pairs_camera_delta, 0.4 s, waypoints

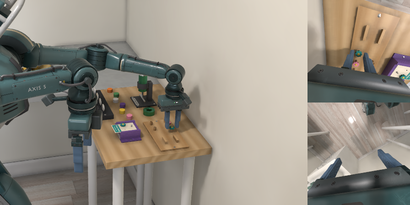R -170 124 1240, -4 90 44, 5 -44 90, 110. L 69 84 1946, -5 89 44, -95 10 -30, 28. Base. Camera 976, 4 -90 -44

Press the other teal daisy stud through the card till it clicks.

R: position x=+0 y=+0 z=+0 | L: position x=+0 y=+3 z=+1 rotation rx=+0.1 ry=+0.0 rz=-0.1 | base forward=+0 left=+0 turn_left=+0.0
